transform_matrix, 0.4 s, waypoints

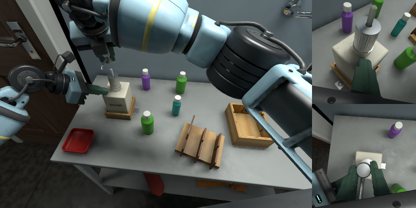R 612 78 261, 43 2 -90, 7 -100 1, 23. L 593 116 140, 29 -74 -61, -93 -36 -1, 0. Base. Head -8 50. Camera 191 -11 523, 64 -9 -77, -14 -99 0
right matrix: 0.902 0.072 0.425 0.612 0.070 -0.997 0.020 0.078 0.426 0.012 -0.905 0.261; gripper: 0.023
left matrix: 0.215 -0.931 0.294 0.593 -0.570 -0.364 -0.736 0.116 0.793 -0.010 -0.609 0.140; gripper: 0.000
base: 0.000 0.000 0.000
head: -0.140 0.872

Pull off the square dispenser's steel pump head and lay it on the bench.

right matrix: 0.903 0.072 0.424 0.611 0.070 -0.997 0.020 0.078 0.425 0.011 -0.905 0.262; gripper: 0.000
left matrix: 0.221 -0.931 0.289 0.592 -0.577 -0.364 -0.731 0.117 0.786 -0.005 -0.618 0.135
